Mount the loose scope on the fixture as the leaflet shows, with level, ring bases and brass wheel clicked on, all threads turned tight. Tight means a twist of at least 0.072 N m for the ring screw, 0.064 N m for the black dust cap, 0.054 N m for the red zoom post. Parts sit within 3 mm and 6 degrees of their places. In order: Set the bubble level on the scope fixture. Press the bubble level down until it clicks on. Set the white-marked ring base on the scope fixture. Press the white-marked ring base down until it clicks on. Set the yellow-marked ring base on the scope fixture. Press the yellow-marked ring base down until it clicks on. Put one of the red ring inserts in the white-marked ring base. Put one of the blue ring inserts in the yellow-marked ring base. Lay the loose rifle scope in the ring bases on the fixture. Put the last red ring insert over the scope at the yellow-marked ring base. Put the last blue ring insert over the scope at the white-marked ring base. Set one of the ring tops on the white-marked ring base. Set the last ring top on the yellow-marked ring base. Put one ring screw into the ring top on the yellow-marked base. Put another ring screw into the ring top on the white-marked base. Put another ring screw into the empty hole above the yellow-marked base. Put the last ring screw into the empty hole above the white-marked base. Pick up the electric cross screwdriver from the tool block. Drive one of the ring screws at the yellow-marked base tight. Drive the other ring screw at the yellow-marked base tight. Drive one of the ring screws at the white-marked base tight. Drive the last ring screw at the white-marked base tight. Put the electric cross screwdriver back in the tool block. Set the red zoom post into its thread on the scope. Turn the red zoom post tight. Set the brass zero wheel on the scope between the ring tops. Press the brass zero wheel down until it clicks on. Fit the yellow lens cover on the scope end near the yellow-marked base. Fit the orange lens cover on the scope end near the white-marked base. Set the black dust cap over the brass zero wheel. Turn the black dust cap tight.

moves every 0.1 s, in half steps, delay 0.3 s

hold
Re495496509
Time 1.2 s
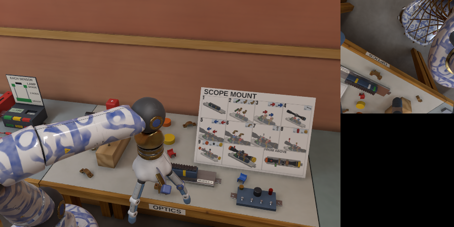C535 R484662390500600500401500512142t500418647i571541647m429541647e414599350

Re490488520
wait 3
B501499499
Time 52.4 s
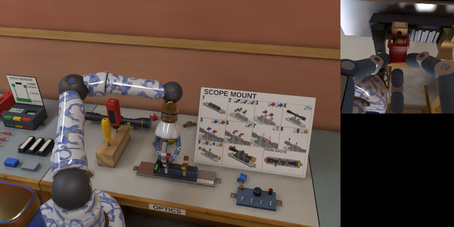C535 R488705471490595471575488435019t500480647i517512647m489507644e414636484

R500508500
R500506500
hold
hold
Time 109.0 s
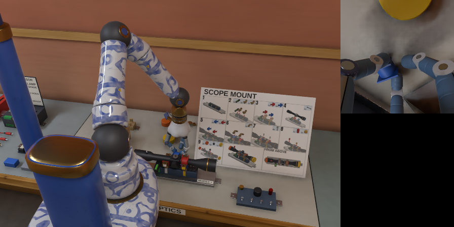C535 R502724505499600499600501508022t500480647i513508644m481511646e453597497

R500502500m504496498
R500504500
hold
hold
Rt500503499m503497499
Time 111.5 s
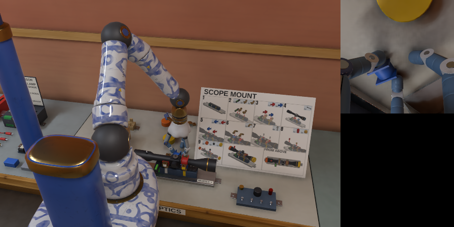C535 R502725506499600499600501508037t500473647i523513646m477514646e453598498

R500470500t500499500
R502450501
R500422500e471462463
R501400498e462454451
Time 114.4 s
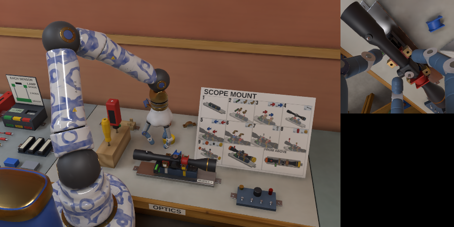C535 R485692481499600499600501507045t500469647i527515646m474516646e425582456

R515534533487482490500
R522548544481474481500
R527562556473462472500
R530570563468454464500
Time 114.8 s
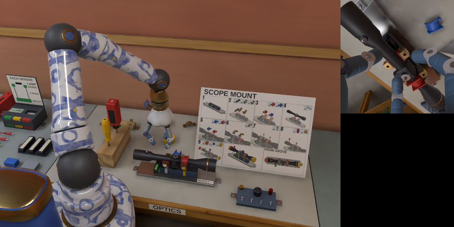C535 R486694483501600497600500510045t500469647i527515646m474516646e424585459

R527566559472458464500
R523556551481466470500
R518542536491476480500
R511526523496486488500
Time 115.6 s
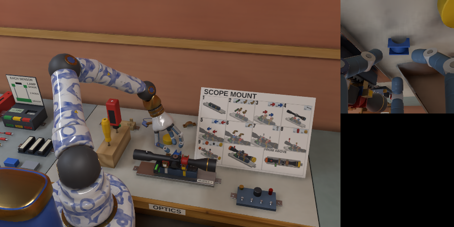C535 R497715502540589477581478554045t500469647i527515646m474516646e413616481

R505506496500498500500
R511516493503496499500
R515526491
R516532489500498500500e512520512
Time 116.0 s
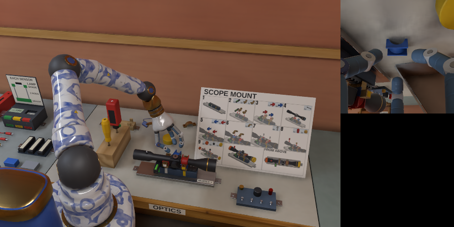C535 R497715502541588477581477554045t500469647i527515646m474516646e413617481

R514530492
R510522495
R507512497
hold
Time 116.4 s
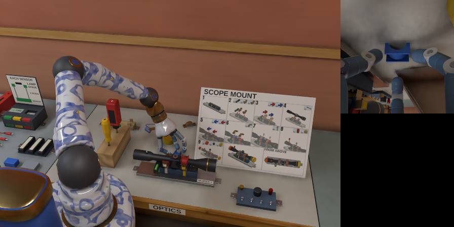C535 R500720500542588478579476556045t500469647i527515646m474516646e415619483

hold
R502500501t500505500i496498500m504497500
Rt500511500i491495500m509494500
R503498499t500512500i490494500m510494500
Rt500502499i498498499m503499499
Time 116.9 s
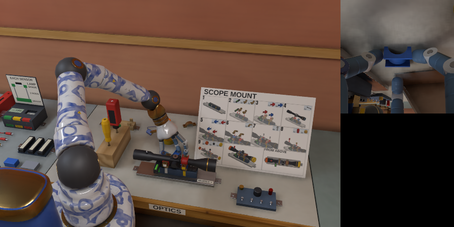C535 R502723500541588478579477556045t500470646i527515646m474516646e416621484

Rt500504499i494496498m506497498
Ri496497498m504498498
Rt500504499i495498499
hold
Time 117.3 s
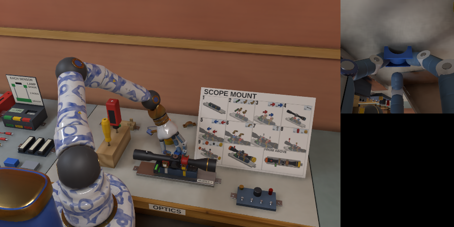C535 R502723500542588478579476556026t500479647i519511647m482511646e417621484

Rt500503499i497496499m501499500
Rm501499500
Rt500503499m501499500
Rt500504499m501499500
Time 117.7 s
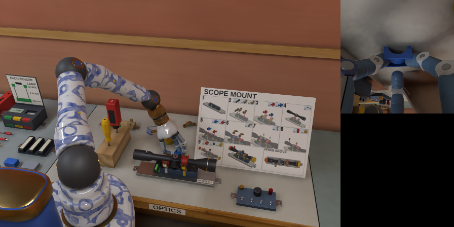C535 R502723500542588478579476556022t500480646i517511646m485509645e417620484

Rm501499500
Ri497495499
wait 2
R500484500
R500464500500502500500t500504499i497494498m501500500
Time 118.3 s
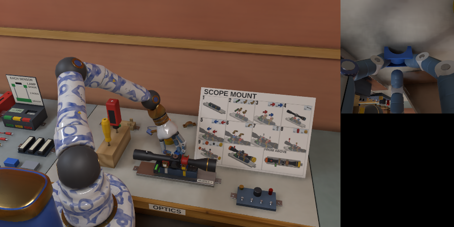C535 R502723500542588478579476556020t500481646i516511646m487507645e417620484

R499430502500514500500t500504499i496497498m502499500
R499404502500530500500t500498501i502502501m497502502
R499396497500550500500
R500434493498542499500i503502502
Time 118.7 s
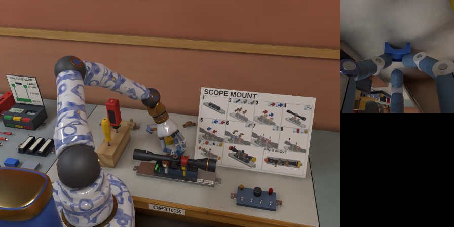C535 R502719500542588478580476556015t500484645i514507645m487507645e416618483

R500476496
hold
R500500500500500500500t500498500i501501500m499501500
R497508501500496500500t500493500i506503500m494504500
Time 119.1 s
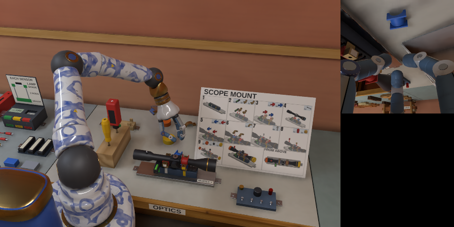C535 R501702499535589470591476534018t500483646i515509646m485508646e416613480

R495520504500490500500t500488500i511506500m489506500
R490538508500478500500t500489500
R487554511499468502500
R488554509500468500500m497502500
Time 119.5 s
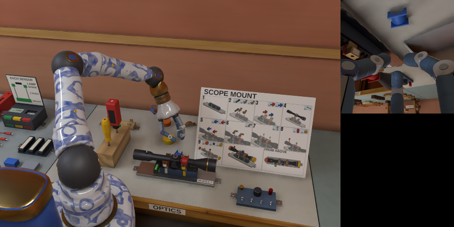C535 R501701499534588468592476531021t500481646i516509647m484509646e416614481

R490540508500478500500i501501500
R492522505500488500500
hold
hold
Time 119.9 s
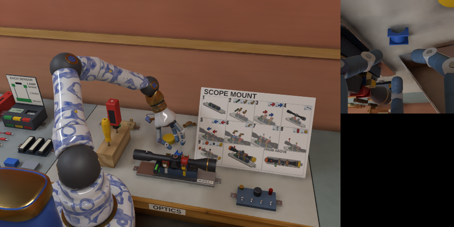C535 R499712501540588475584476549045t500469646i526515647m474515646e414616481

R507508497
R511520493502500501500
R515530491
R518536490
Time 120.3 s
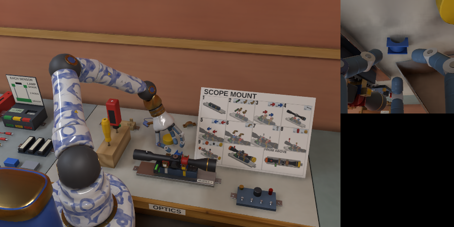C535 R498714502541588477581476554046t500469646i527515647m473516646e413616481

R517532492
R510524495
R505512496
hold
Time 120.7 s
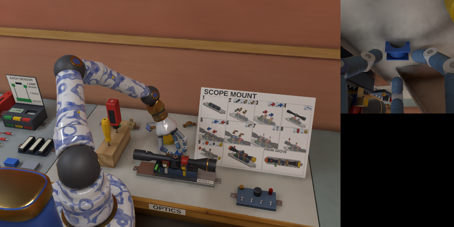C535 R501719500541588477581476554046t500469646i527516647m473516646e417619483

hold
Rt500504501i495497500m505497500
R502500501t500510501i490494500m509494500
Rt500511500i490494500m510494500
Rt500503499i496498499m504498499
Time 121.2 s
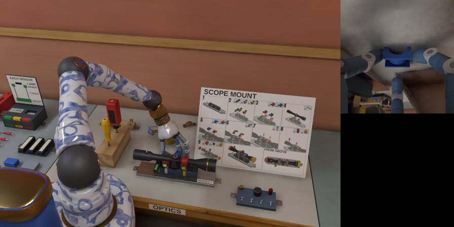C535 R503723499541588477581477554045t500470646i526516647m473516646e418620484

Rt500505498i494496497m507496497
Rt500503498m504498498
Rt500504499
Rt500502499i497497499
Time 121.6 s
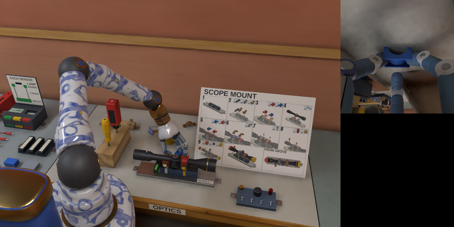C535 R503723499541588477581477554027t500478647i518511647m482510646e419620484

hold
hold
hold
hold
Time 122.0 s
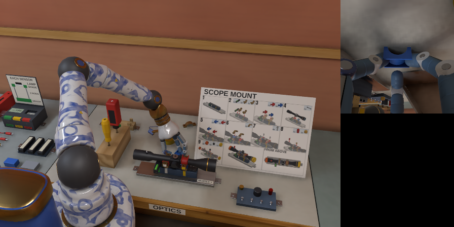C535 R503723499541588477581476554022t500479646i517511646m486508644e418620484

hold
R499484497500502500500
R499466497500508500500
R499446497500530500500
R500434496499556502500e504510505
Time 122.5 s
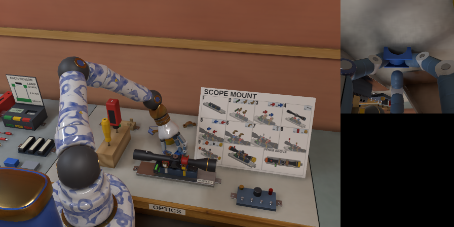C535 R503723499541588477581476554022t500479646i517511646m486508644e418620484

R501428494499574502500e522516511
R501430494497582501500
R502434492497586501500
R501440487497588501500
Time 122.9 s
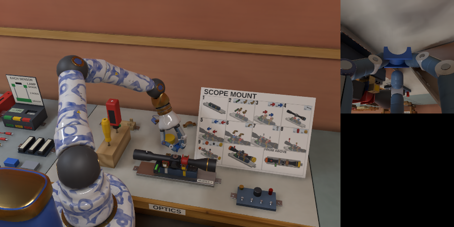C535 R503713498535589469591477535022t500479646i517511646m486508644e418619483

R496448479497588501500t500503499i496496498
R493456470499588502500m501499500
R486470461499588502500e540496499
R483482455499588502500e532498498
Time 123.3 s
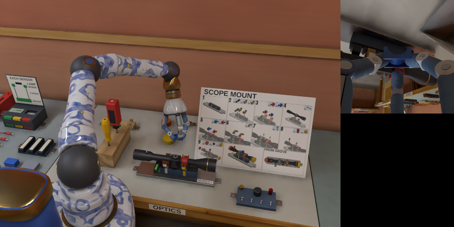C535 R502699496511589455594477477022t500479646i517511646m486508644e428620485

R481492451497586501500
R480496448499586502500
R478498447499586502500t500502500i497497499m499501501
R480498445499586502500e513488494
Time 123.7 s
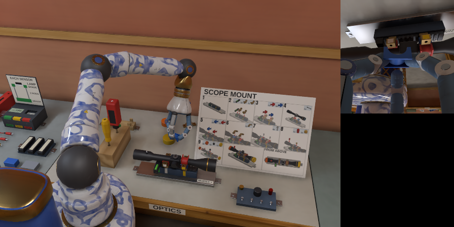C535 R498693489482589457562477425021t500479646i517511646m486508644e436619485

R480500445499580502500m499501500
R481500451497574501500t500503499i497496498
R483498473497560501500
R488500500500548500500
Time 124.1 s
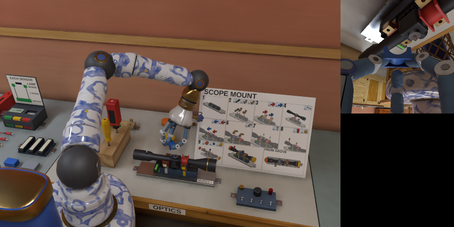C535 R492692477458588480498477403022t500479646i516511646m486508645e440616484

R494512522500550500500e504494498
R498524529497552501500e509492496
R502532520499540502500
R501530505500524500500
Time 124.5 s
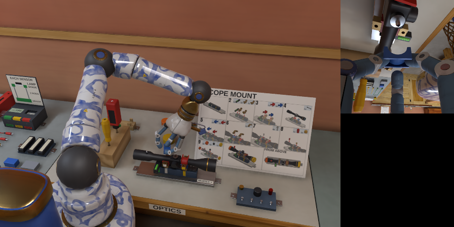C535 R489693474453588500457477413022t500479646i517511646m485508645e441613482

R500518500
R500506500501502498500
hold
hold
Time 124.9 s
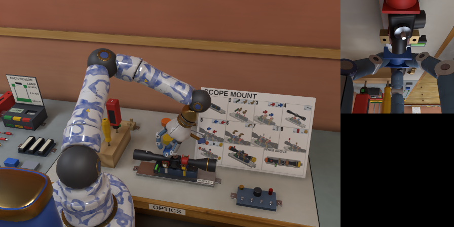C535 R489699477454588511436475427022t500479646i517511646m485508645e443613482

R495510497496494495500
R491520495493488493500
R493522496496490495500
R498518499
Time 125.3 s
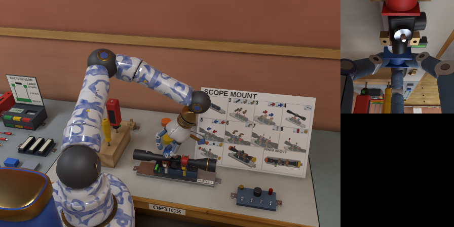C535 R489699477455588511436476427022t500479646i517511646m485508645e443613482

R500514500
R500508500
R500504500
hold
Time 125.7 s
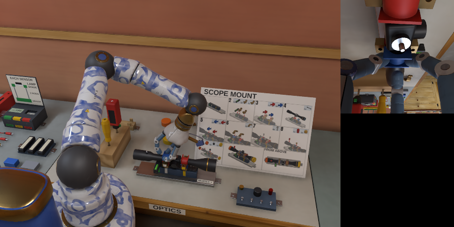C535 R488704477457590506440476424022t500479646i517511646m485508645e441616484

hold
hold
Ri498496499m501500500
Rt500501500i499498500m501500500
